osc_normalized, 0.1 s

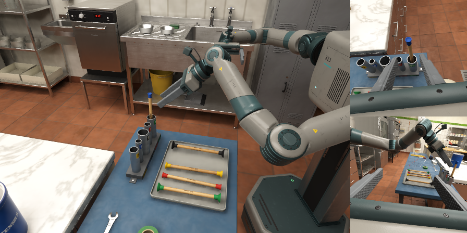R 470 -274 1111, 26 96 -10, 97 -26 -3, 128. L 798 -18 1070, 72 -18 -67, -25 -97 0, 55. Camera 845 756 1534, -10 -81 -57, -99 12 0

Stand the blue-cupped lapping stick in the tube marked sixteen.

[0.000, 0.000, 0.000, 0.000, 0.000, 0.000, -1.00, -0.001, -0.005, 0.000, -0.005, 0.002, 0.001, 0.14]
